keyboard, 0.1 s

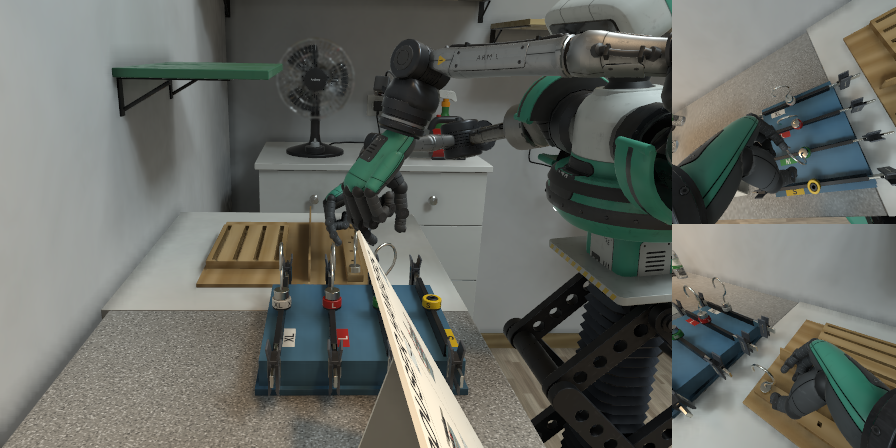R 33 344 1010, 15 82 -55, -96 0 -26, 20, tips 15 22 124, 15 71 126, 7 43 74, -10 40 66, -22 39 59. L 72 239 736, 32 94 10, 89 -33 30, 16, tips 15 -25 124, 15 -68 125, 6 -44 75, -10 -41 66, -21 -40 60. Base. Camera 421, 1 30 95, 100 -2 0

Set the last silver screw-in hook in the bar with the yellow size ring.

L> q13 x1
